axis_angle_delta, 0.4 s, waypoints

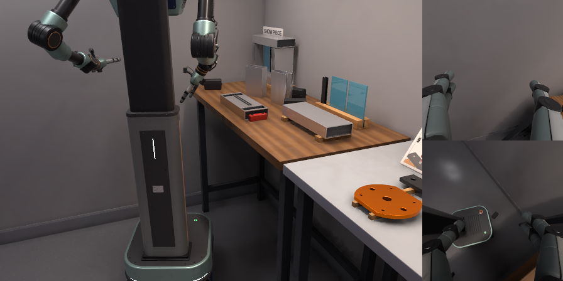R 245 -97 924, 12 54 -84, 98 -20 1, 100, tips 0 -59 145, 12 58 147, -12 58 147. L 396 342 1074, 98 -3 -18, 3 -96 29, 126, tips 0 75 145, 12 -74 147, -12 -74 147. Base. Camera -1529 -303 1386, 93 5 -37, 3 -100 -4

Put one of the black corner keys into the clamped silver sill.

right position: 0.0 -0.1 -0.1; rotation: 0.59 0.77 -0.24 0.2; gripper: 10.0; thumb: 0.0 0.0 0.0; index: 0.0 0.0 0.0; middle: 0.0 0.0 0.0
left position: 0.1 -0.1 0.0; rotation: 0.72 0.69 0.02 0.1
base: -0.5 0.5 1.5
